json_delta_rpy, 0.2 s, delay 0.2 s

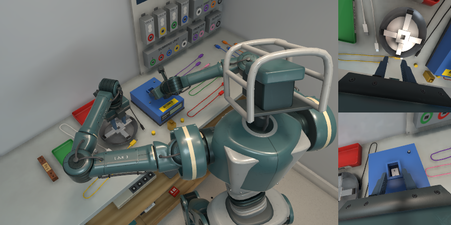R 529 229 91, 61 34 -71, 49 -87 1, 41. L 343 417 132, -1 0 -100, 49 -87 0, 35. Base. Camera -384 358 1003, 64 -14 -76, -23 -97 -2

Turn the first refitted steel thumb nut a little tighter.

{"right": {"grip": 0.28}}
